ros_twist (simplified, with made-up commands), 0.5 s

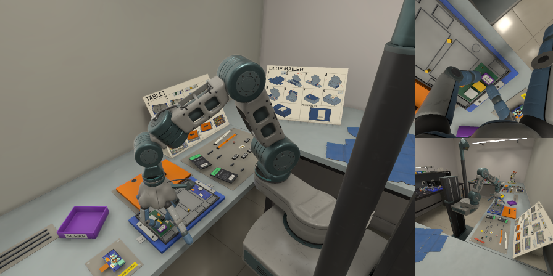R 369 314 873, 0 0 -100, -11 99 0, 20, tips 0 -20 157, 124 0 138, 0 20 158, -124 0 138. Base. Camera -138 514 1473, 68 -52 -52, -63 -78 -4

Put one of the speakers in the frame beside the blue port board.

twist: {linear: {x: 0.051, y: -0.171, z: -0.001}, angular: {x: 0.00, y: 0.00, z: 0.04}}
gripper: {position: 0.023}
thumb: {thumb_x: 0.000, thumb_y: 0.000, thumb_z: 0.000}
index: {index_x: 0.000, index_y: 0.000, index_z: 0.000}
middle: {middle_x: 0.000, middle_y: 0.000, middle_z: 0.000}
ring: {ring_x: 0.000, ring_y: 0.000, ring_z: 0.000}
cmd_vel: {linear: {x: 0.000, y: 0.000}, angular: {z: 0.000}}
